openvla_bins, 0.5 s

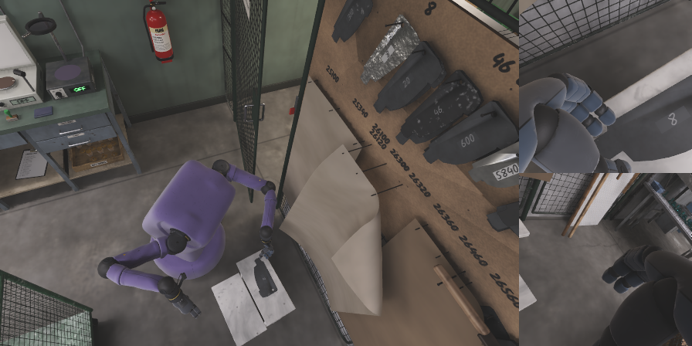R -322 624 1373, -5 56 83, 74 58 -35, 83, tips 17 -11 104, 26 92 107, 7 92 107. L 24 499 1754, -48 84 26, -64 -13 -76, 38, tips 17 -14 105, 26 -67 106, 7 -67 106. Camera 2338, 5 -56 -83

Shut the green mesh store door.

128 128 128 128 128 128 255 128 128 128 128 128 128 128 128 128 80 79 146 105 176 153 121 128 128 128 128 128 128 128 128 128
